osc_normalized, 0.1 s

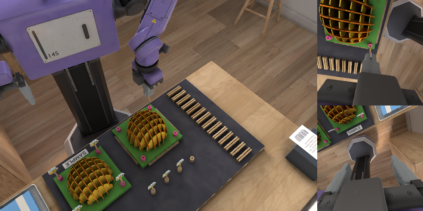R 340 -199 302, 0 0 -100, 0 -100 0, 94. L 345 180 145, 1 0 -100, -97 -24 -1, 1. Base. Camera 847 -24 847, -51 24 -82, 44 90 -1

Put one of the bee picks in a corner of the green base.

[0.000, 0.000, 0.000, 0.000, 0.000, 0.000, -1.00, 0.000, 0.000, 0.000, 0.000, 0.000, 0.000, 1.00, 0.000, 0.000, 0.000]
